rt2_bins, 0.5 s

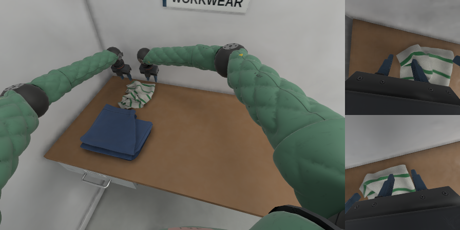R 1046 -32 871, 28 -13 -95, -42 -91 0, 46. L 1088 140 870, 28 -13 -95, -42 -91 0, 49. Base. Head -10 48. Camera 148 -12 1511, 65 -12 -75, -17 -98 0

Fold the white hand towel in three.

0 135 127 95 128 129 128 155 133 128 96 128 128 128 141 128 128 128 128 128
